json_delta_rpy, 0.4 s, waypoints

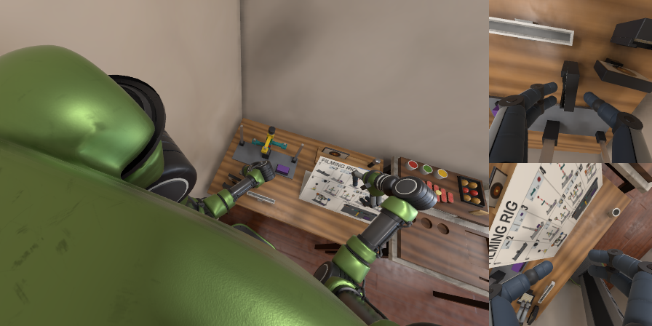R 524 -219 320, 5 -6 -100, -58 -81 2, 46, tips 0 -32 129, 12 31 131, -12 31 131. L 398 221 95, 17 5 -98, -31 95 0, 39, tips 0 29 146, 12 -28 146, -12 -28 147. Base. Camera 83 36 1029, 35 25 -90, 58 -81 0

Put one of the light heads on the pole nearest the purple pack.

{"right": {"position": {"x": 0.0, "y": -0.1, "z": 0.0}, "rotation": {"roll": 0.0, "pitch": 0.1, "yaw": 0.0}, "thumb": {"thumb_x": 0.0, "thumb_y": -0.7, "thumb_z": -0.2}, "index": {"index_x": 0.0, "index_y": 0.1, "index_z": -0.1}, "middle": {"middle_x": 0.0, "middle_y": -0.6, "middle_z": -0.3}}, "left": {"position": {"x": 2.6, "y": 1.1, "z": -19.9}, "rotation": {"roll": 0.0, "pitch": -0.1, "yaw": 0.0}, "grip": 0.19, "thumb": {"thumb_x": 0.0, "thumb_y": -8.2, "thumb_z": 0.0}, "index": {"index_x": 0.0, "index_y": 8.1, "index_z": 0.0}, "middle": {"middle_x": 0.0, "middle_y": 8.1, "middle_z": 0.0}}, "base": {"forward": -0.2, "left": 0.1, "turn_left": 0.0}}
